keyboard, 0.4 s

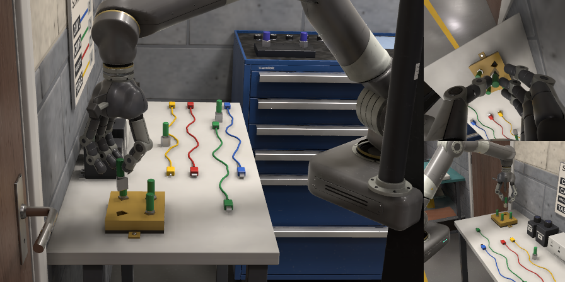R -169 557 1320, 1 100 1, -89 0 45, 12, tips 0 -16 175, 30 28 178, 0 19 176, -30 28 178. Base. Camera 1553, 1 36 93, 100 -3 0

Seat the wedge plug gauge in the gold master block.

> a1 f2 s4 e2 x12
